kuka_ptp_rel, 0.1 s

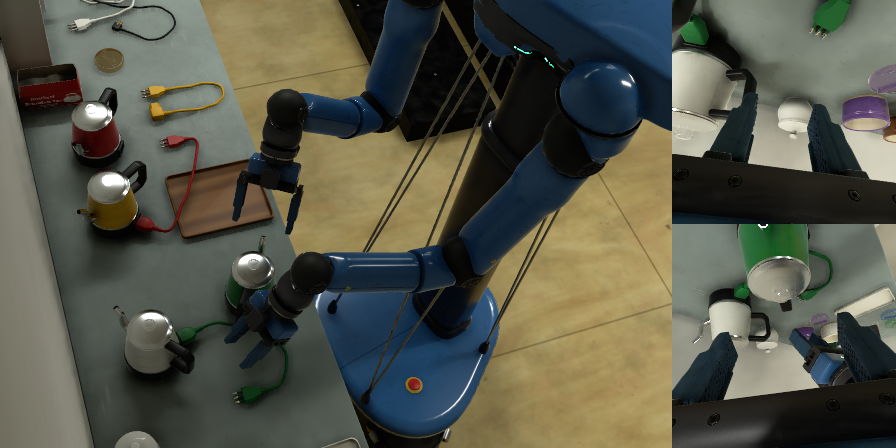R joints -5 -2 132 23 -99 -28, 469 -94 228, 44 43 -79, -69 72 0, 94. L joints -17 13 98 -10 -74 16, 623 86 141, 61 -1 -79, 2 100 0, 48. Torso joints 774. Base. Camera 1030 678 1708, -38 -39 -84, -82 55 12

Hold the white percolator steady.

R: PTP_REL {A1 -0.04, A2 0.00, A3 0.09, A4 -0.02, A5 -0.06, A6 0.07}
SET_torso({t1 -9.3})
